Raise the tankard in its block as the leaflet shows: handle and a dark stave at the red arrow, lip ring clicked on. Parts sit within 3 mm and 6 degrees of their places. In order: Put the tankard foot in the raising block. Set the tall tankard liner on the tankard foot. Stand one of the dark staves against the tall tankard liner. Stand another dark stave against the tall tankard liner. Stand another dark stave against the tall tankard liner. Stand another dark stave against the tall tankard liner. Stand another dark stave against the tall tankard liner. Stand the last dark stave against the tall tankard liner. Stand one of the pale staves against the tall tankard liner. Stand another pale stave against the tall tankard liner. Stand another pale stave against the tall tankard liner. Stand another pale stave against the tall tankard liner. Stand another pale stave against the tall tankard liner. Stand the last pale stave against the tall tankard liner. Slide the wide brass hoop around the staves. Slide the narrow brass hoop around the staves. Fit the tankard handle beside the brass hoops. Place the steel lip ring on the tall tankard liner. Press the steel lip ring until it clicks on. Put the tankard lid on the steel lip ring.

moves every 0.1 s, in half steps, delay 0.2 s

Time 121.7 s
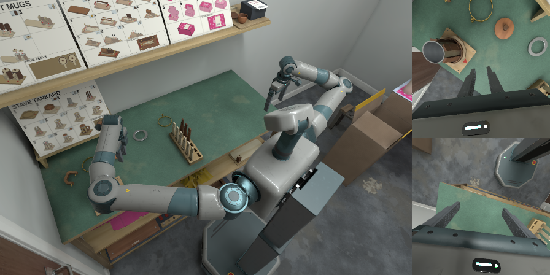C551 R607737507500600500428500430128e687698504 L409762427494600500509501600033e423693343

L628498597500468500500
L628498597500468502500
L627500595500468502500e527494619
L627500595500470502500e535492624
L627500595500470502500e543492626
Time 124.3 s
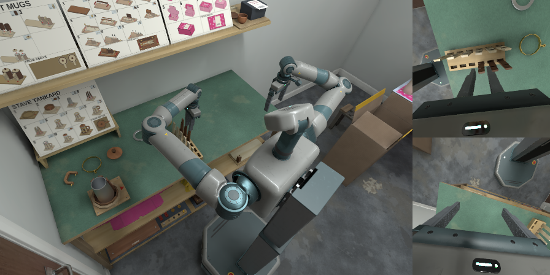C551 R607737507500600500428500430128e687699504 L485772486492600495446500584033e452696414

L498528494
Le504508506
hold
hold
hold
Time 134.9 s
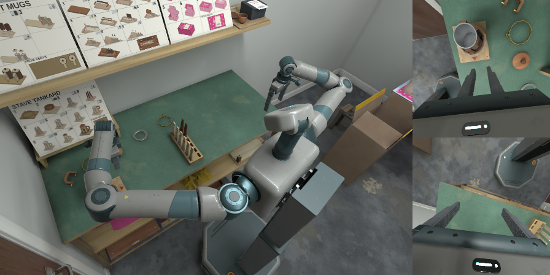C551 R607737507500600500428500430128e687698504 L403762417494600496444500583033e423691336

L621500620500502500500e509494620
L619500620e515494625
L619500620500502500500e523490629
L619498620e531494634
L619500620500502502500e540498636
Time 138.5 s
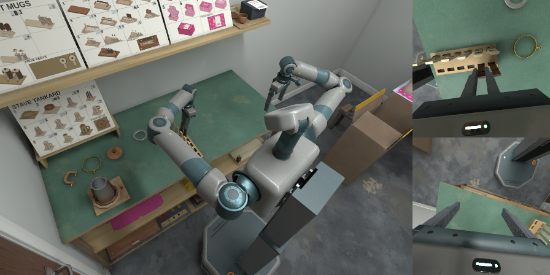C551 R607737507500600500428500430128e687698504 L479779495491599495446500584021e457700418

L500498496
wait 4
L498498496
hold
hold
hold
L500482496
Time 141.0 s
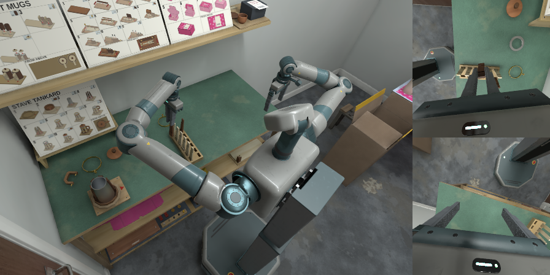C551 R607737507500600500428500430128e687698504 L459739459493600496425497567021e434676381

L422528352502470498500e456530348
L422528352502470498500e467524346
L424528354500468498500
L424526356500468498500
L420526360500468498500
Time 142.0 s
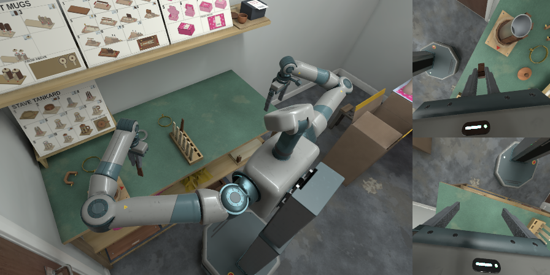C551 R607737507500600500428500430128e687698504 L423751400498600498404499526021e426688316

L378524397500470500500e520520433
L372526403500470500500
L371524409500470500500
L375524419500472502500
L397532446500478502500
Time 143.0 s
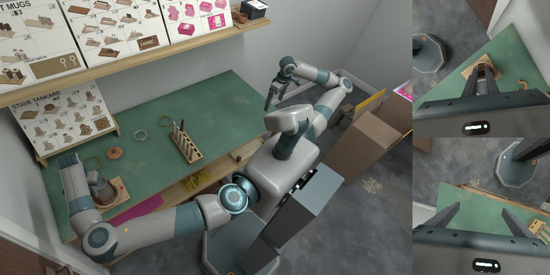C551 R607737507500600500428500430128e687698504 L380765372501600498400501492021e429696304

L502500502
hold
hold
hold
hold
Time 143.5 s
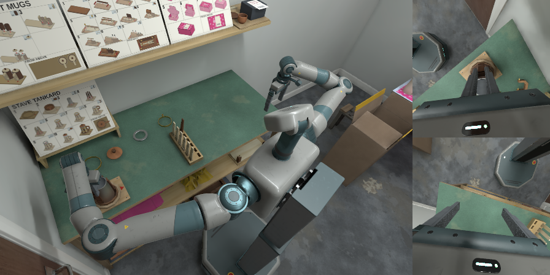C551 R607737507500600500428500430128e687698504 L380767374500600498400500492021e429697305

L504498502
hold
hold
hold
L504506506498500500500
L505514512496500500500
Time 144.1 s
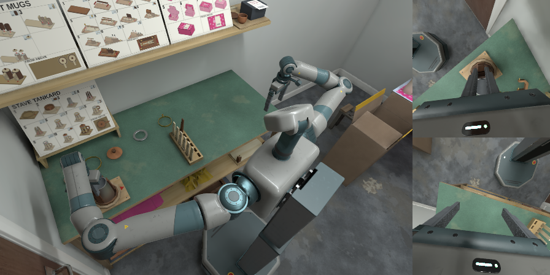C551 R607737507500600500428500430128e687698504 L381767374500600498400500492021e429697305

L505520514494500500500e491500527
L503518512e493498522
L500518506
L502520502
L502520500
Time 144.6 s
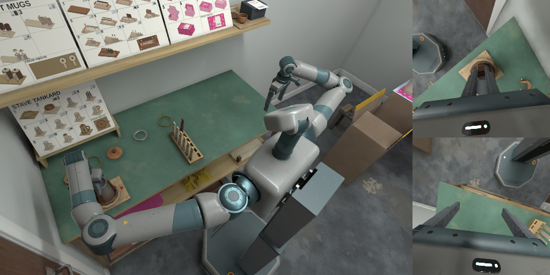C551 R607737507500600500428500430128e687698504 L381771377500600495400500492021e428697309

L502520498
L502514498
hold
hold
hold
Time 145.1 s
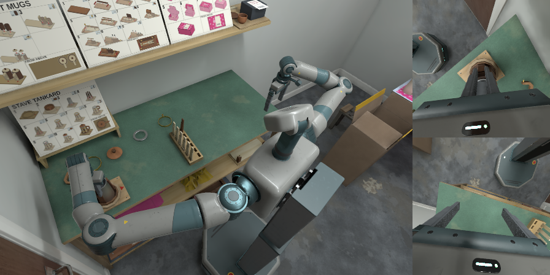C551 R607737507500600500428500430128e687698504 L381775377500600495400500492021e427698309

hold
L500498500500500500510
L500498500500500500508
hold
L502498498
L502496498
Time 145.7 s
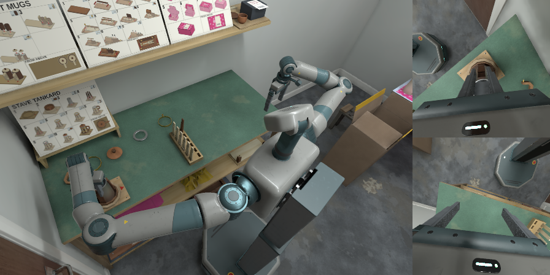C551 R607737507500600500428500430128e687698504 L381775377500600495400500492029e427698309

L502488498
L502474500
L502452500
L506434506
L528436533500508500500
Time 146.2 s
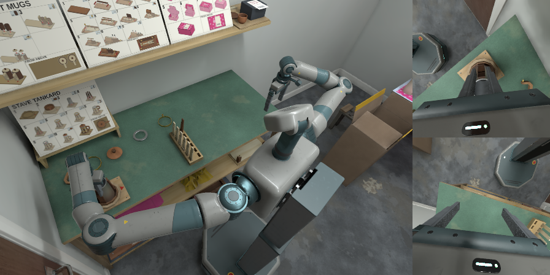C551 R607737507500600500428500430128e687698504 L381772377500600495400500492029e428697309

L552450569500516500504e490478539
L578472604500526500500e485478561
L591486625500530500500
L600496635500532500500
L600498637500532500500
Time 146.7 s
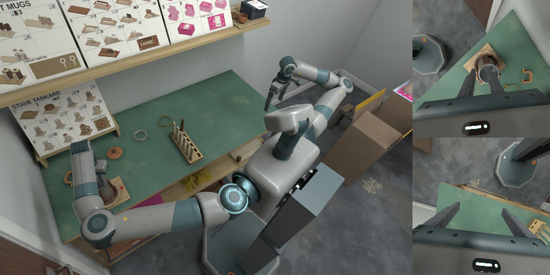C551 R607737507500600500428500430128e687698504 L390762389499600495400499503033e426693317

L602500637500534500500e486494615
L600500635500534502500e493488619
Re496502502 L600500637500534502500
L600500637500532500500
L600498637500532500500
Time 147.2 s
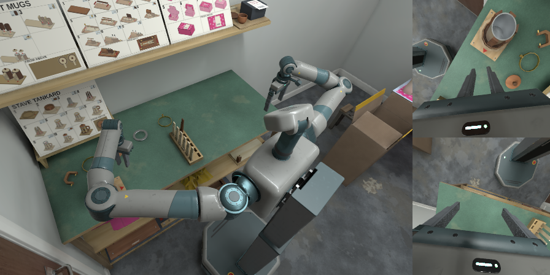C551 R607737507500600500428500430128e687699504 L411762419497600495404498527033e423691340

L600500637500532500500
L600500635500534500500
L602500635500534500500e538498646
L600500635500534500500e548496646
L600498635500532502500e558496645
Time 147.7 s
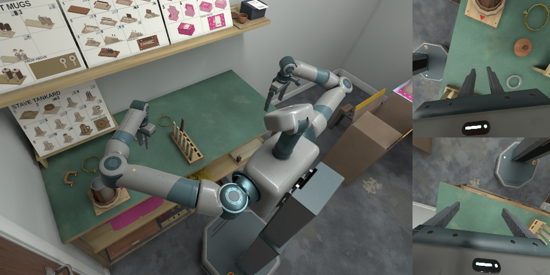C551 R607737507500600500428500430128e687698504 L433762449495600494413499550033e428690371

L600500635500532502500e570502648
L600500635500534502500e580504644
L598502635500534502500
L598502635500534502500
L593508629500532502500
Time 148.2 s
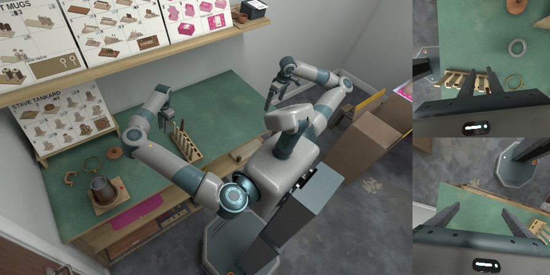C551 R607737507500600500428500430128e687698504 L454763479493600494428499570033e443690402

L586516615500528500500
L561528583500520500500e589526585
L535534548500512502500e559522549
L511528517
hold
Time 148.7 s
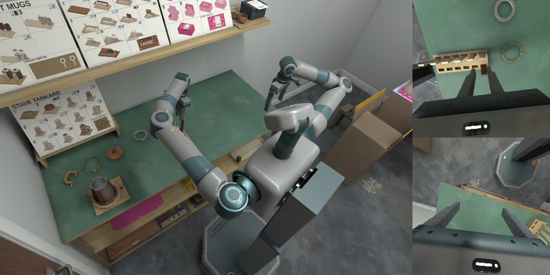C551 R608737508500600500428500430128e687698504 L473766504492599494444501583033e464694424

hold
L500498498502500500500
hold
L500500496
L498510494
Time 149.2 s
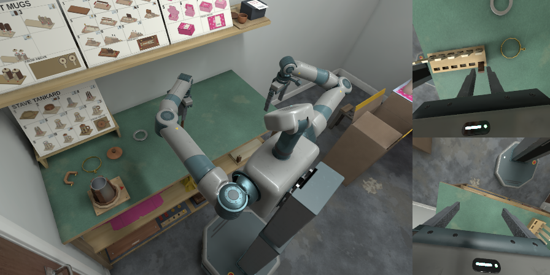C551 R607737507500600500428500430128e687698504 L474769505491599495446500584033e465695425

L498522494
L498534494
L498538494
L498538494
L498534494
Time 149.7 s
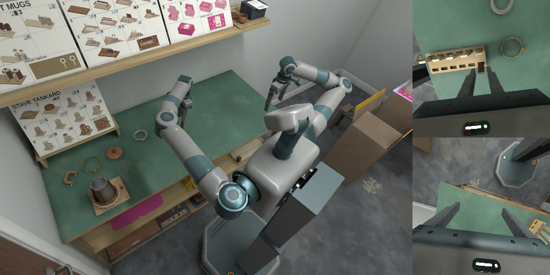C551 R607737507500600500428500430128e687698504 L473773505491599495446500584033e464699424

hold
L500510496
hold
L500498496500500500467
hold
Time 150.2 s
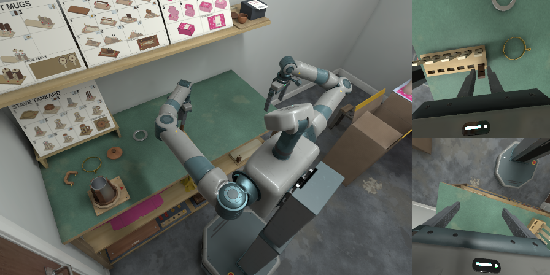C551 R607737507500600500428500430128e687698504 L473779505491599495445500584033e464702424

hold
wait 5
L498498494
hold
hold
hold
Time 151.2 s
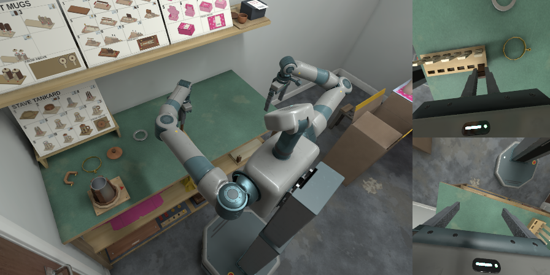C551 R607737507500600500428500430128e687698504 L473779504491599495446500584021e463702424

L500498496500500500500
hold
L500496496
L500480496
L500458496
L500426496e504454500
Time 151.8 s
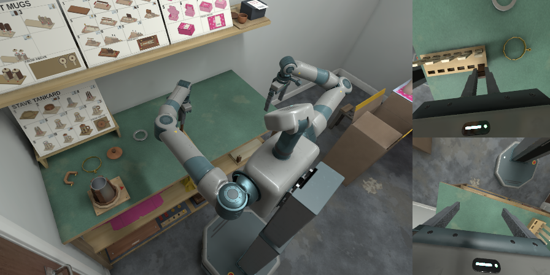C551 R607737507500600500428500430128e687698504 L472779504492600495446500584021e463701424

L500398496
L500374496
L500360492500498500500
L486354473500488500500e495420480
L471358446502476500500e470420456
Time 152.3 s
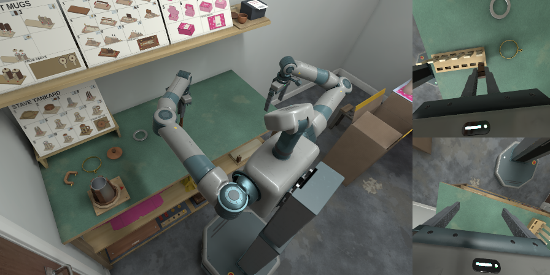C551 R607737507500600500428500430128e687698504 L472757504491600495445499584021e463689423

L447394407504458500500e431436420
L431438376506442500500e406462391
L418484354506432498500e393490370
L414512349504428498500e398504359
L414528349504428496500e408514359
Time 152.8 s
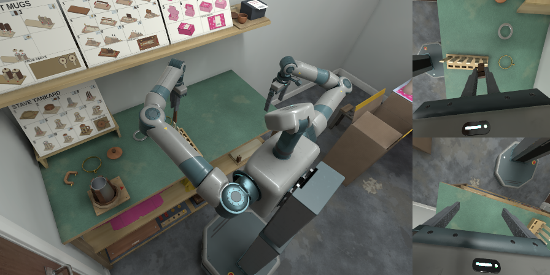C551 R607737507500600500428500430128e687698504 L461737485492600497422496563021e448676404

L416532348504428498500e420518356
L418532348504428498500e430522352
L416532348502428498500e442522349
L416532348502428496500e454522352
L414532349502426498500
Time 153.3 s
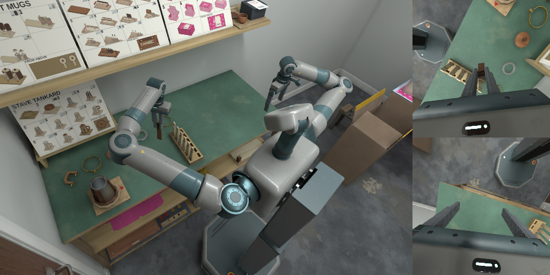C551 R607737507500600500428500430128e687698504 L443743454495600498401495514021e430679371

L416532348502428498500
L416530350502428498500
L416532350502428498500e494526350
L416532350502428498500
L416530350502428498500
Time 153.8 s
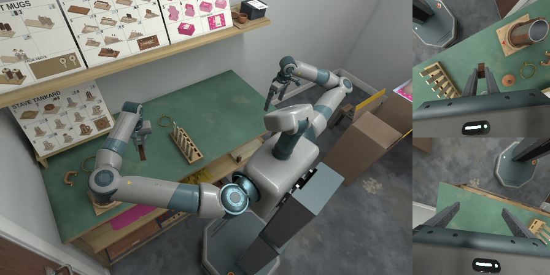C551 R607737507500600500428500430128e687698504 L424750422498600498408498460021e424685338

L416528350502428498500
L416530352500430498500
L418532360500434498500e526526392
L424538392500446498500e520516429
L432544428500460500500e512512461
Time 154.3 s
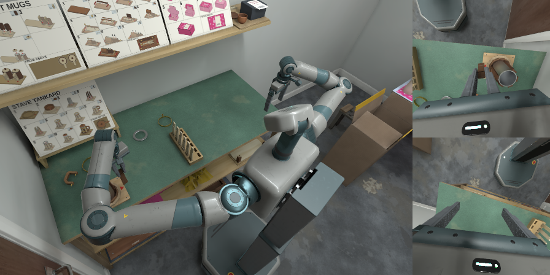C551 R607737507500600500428500430128e687698504 L405757390501600499441500419021e428692309

L446546469e500512498
L460542496498490502500e493516516
L476526505e493508518
L490512505e497504510
hold
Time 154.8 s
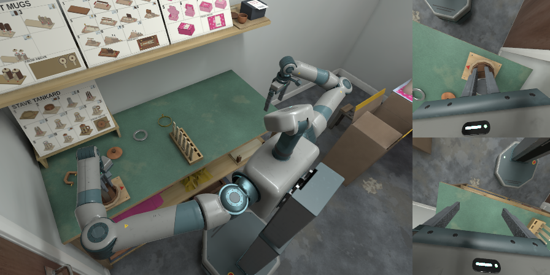C551 R607737507500600500428500430128e687698504 L394767382502600499457500410021e429694306

hold
hold
hold
hold
L502500500
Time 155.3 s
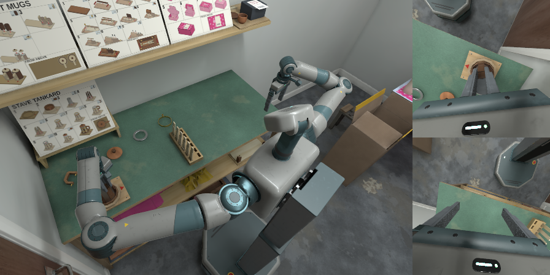C551 R607737507500600500428500430128e687699504 L393767382501600499457500410021e429694306

L504500502
hold
L502498500
hold
hold
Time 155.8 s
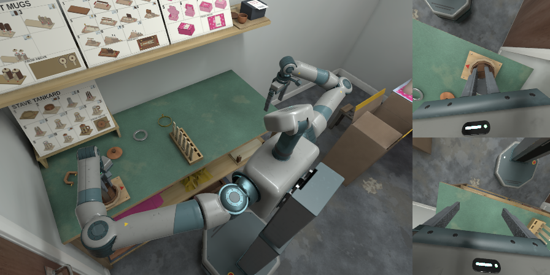C551 R607737507500600500428500430128e687699504 L394767383501600499457500410021e428694306

L496506502500500498500
L492514504498500494500
L490520505
L492520502
L496520502
L500518500
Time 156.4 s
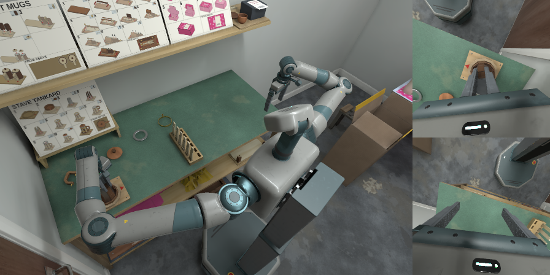C551 R607737507500600500428500430128e687699504 L392770384504600498457500410021e427695309

L500520500
L502520498
hold
hold
hold
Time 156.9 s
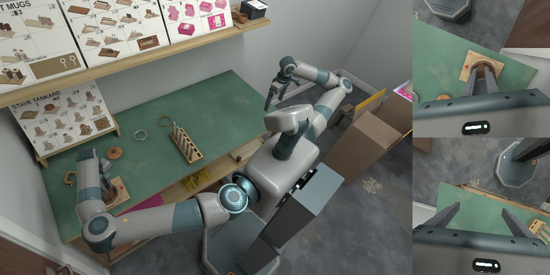C551 R607737507500600500428500430128e687699504 L392775384504600498457500410021e427697310

hold
hold
L500498498
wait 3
L502498498500500500510
L502498498500500500508
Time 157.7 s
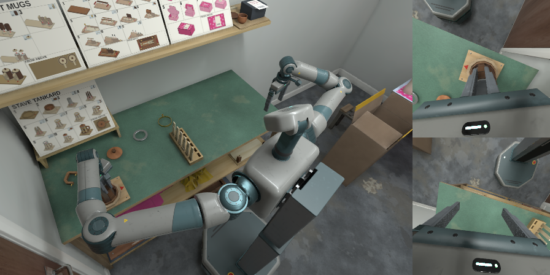C551 R607737507500600500428500430128e687699504 L392775384504600498457500410021e427697310

hold
hold
L502496498
L502486498
L502474500
L502452500
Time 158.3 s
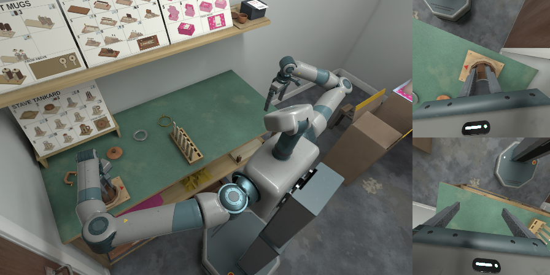C551 R607737507500600500428500430128e687699504 L392775384504600498457500410029e427697309

L506436504500504500500
L533436520500520500500
L566450542500540502504e497476516
L602472566500560502500
L621488579500572502500
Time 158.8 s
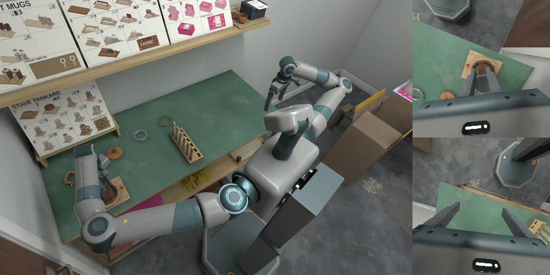C551 R607737507500600500428500430128e687699504 L394764386504600498452500413029e427693310

L631498587500578502500
L633502589500582502500e486490569
L633500589500582500500
L633500587500582500500
L635500587498582500500
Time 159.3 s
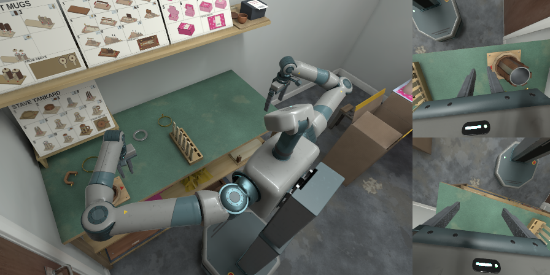C551 R607737507500600500428500430128e687699504 L420762403499600497413498451033e425691322

L635500587498582500500e495488622
L633500589498580500500e499488630
L633500587496580500500e508484640
L633500587496580500500
L633502587496582500500
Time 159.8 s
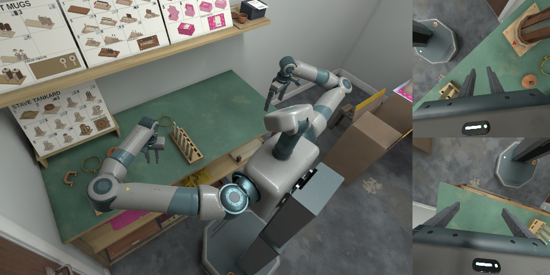C551 R607737507500600500428500430128e687698504 L449762422496600496401497510033e424688348

L633502587496580500500
L631504585496580500500e547500654
L625510581494576498500e554502647
L612520572494568498500e555506629
L579530550496548498500e541518590
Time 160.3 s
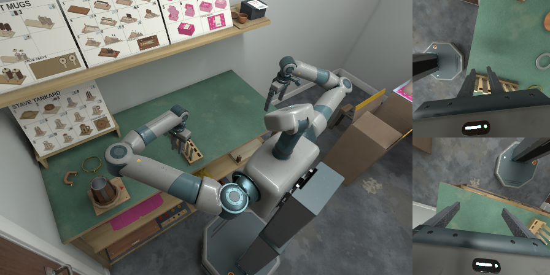C551 R607737507500600500428500430128e687698504 L477763442492600495424497565033e432687381

L546534528500528500500
L517524509
L504512500502504500500
hold
hold
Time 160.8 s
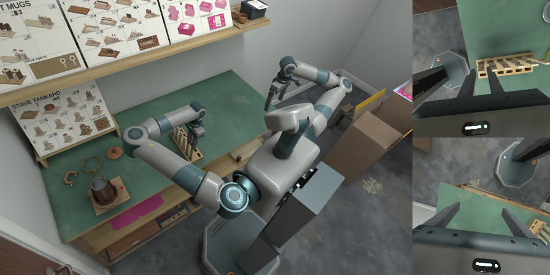C551 R607737507500600500428500430128e687698504 L491769451491599495445500584033e438690394

hold
L500510498
L498524496
L496536494
L496540494
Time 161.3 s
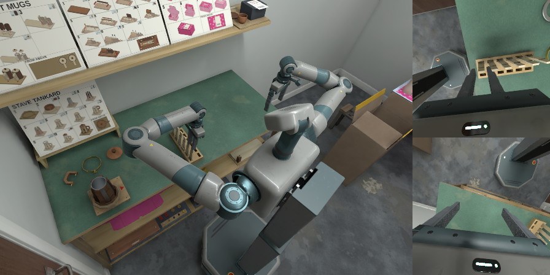C551 R608737507500600500428500430128e687698504 L491770451491599495446500584033e438691394

L496540494
L498534494
L500522496
hold
hold
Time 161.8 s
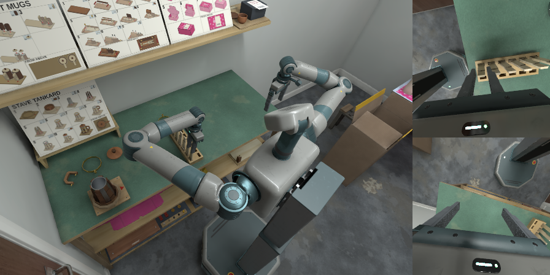C551 R607737507500600500428500430128e687698504 L490779450491599495446500584033e437697394

hold
L500498496500500498467
hold
hold
hold
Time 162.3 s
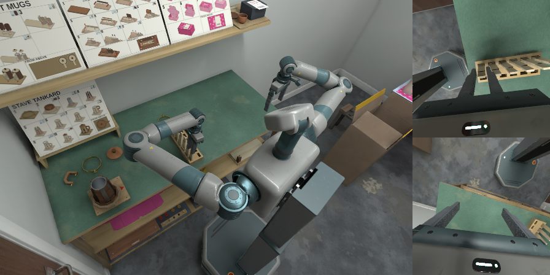C551 R607737507500600500428500430128e687698504 L490779450492600495446500584021e437697393

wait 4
L498498498
hold
hold
hold
L500484496
L500468496
